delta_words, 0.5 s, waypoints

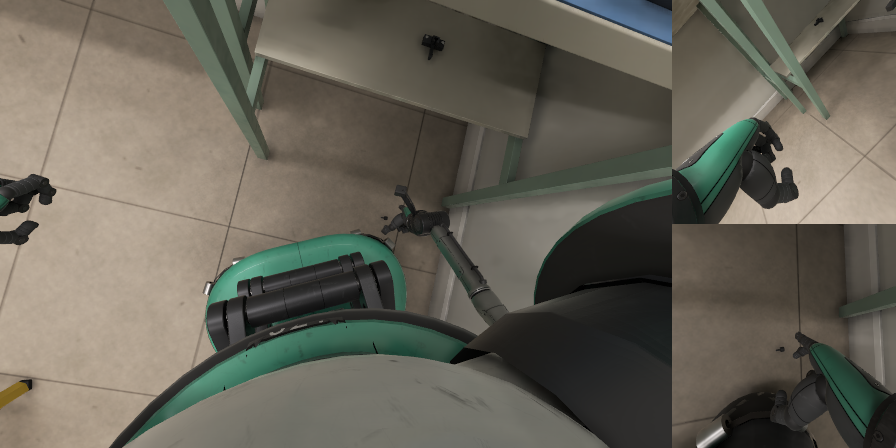R 268 794 12, -47 80 -36, 62 60 51, 89, tips 17 28 107, 27 144 97, 4 120 123, -9 40 66, -21 39 60. L -402 464 28, 0 100 0, -45 1 -89, 16, tips 17 -25 106, 17 -69 108, 7 -44 74, -10 -40 66, -21 -39 59. Base. Head -15 59. Camera 944, 13 99 2, 99 -13 0

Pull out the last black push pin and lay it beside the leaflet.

R left 3 down 46 near 3 tipaway 0t499501500i501501498m500500500r500500500l500500500 L right 0 close 1t500500500i500500500m500500499r500500500l500500500 B500500500
